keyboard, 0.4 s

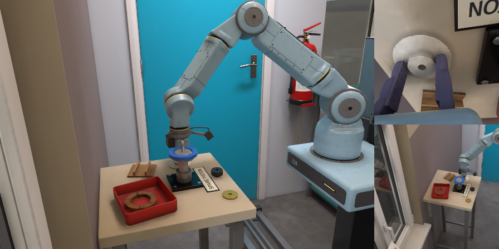R -35 422 883, 0 100 0, 32 0 -95, 38. Camera 442, -1 32 95, 100 4 0

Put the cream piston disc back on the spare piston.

> w1 x13
